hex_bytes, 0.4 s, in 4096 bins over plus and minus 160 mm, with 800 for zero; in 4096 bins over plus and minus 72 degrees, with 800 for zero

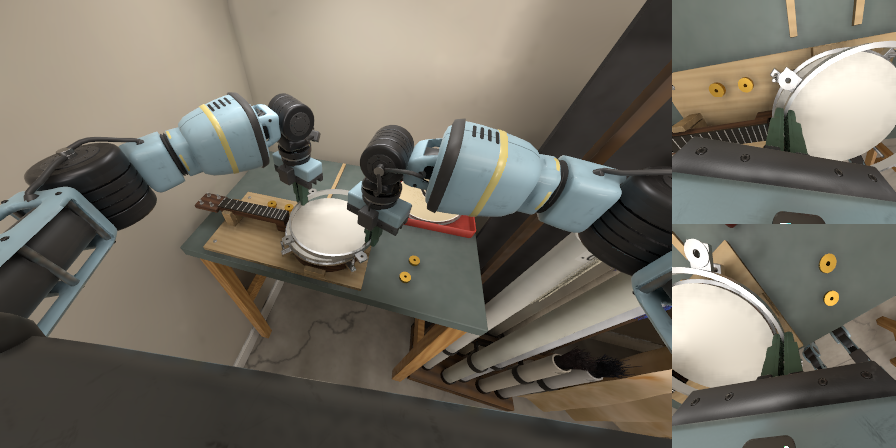R 79 409 317, 0 100 0, 78 0 -62, 4. L -87 411 447, 0 100 -1, 78 0 -62, 4. Base. Camera 503, 0 75 66, 100 0 0

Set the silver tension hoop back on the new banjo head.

7BA741818800800800FF87BA74181C800800800FFF800800800
